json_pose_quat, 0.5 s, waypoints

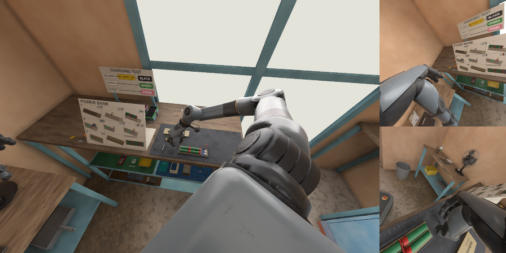R 468 -301 935, -4 1 -100, 43 90 -1, 23, tips 16 27 124, 25 67 125, 6 66 124, -13 40 67. L 538 175 1289, 0 0 -100, -100 0 0, 96, tips 17 13 122, 29 -106 123, 6 -107 125, -18 -107 121. Base. Head -44 49. Camera 106 -55 1580, 47 -46 -75, -70 -72 0
{"right": {"position": [0.468, -0.301, 0.935], "rotation": [0.021, -0.218, -0.976, -0.001], "gripper": 0.023, "thumb": [0.016, 0.027, 0.124], "index": [0.025, 0.067, 0.125], "middle": [0.006, 0.066, 0.124], "ring": [-0.013, 0.040, 0.067]}, "left": {"position": [0.538, 0.175, 1.289], "rotation": [0.000, -0.707, 0.707, 0.000], "gripper": 0.096, "thumb": [0.017, 0.013, 0.122], "index": [0.029, -0.106, 0.123], "middle": [0.006, -0.107, 0.125], "ring": [-0.018, -0.107, 0.121]}, "base": [0.000, 0.000, 0.000], "head": [-0.774, 0.854]}

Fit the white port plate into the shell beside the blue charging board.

{"right": {"position": [0.540, -0.244, 0.919], "rotation": [0.008, -0.439, -0.898, 0.006], "index": [0.026, 0.067, 0.125], "ring": [-0.013, 0.041, 0.066]}, "left": {"position": [0.538, 0.176, 1.288]}}
